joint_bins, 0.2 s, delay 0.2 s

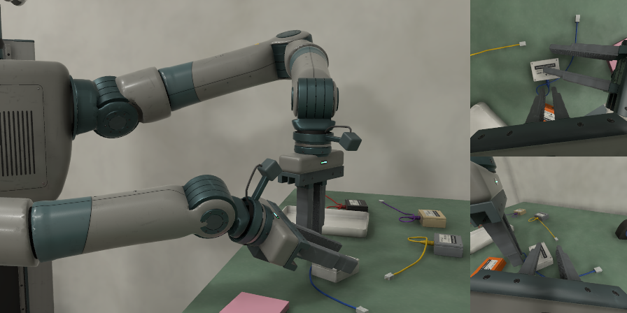R joints 69 -20 -78 60 -97 32 -6, 557 493 43, 3 91 -42, 96 -14 -24, 39. L joints -33 111 23 115 102 -73 -131, 476 491 39, -1 0 -100, 29 -96 0, 18. Torso joints 605. Camera 1159 -20 323, -88 46 -15, 46 89 1

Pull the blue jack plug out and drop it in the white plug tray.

125 126 128 123 130 127 122 78 123 129 128 125 128 132 126 35 128
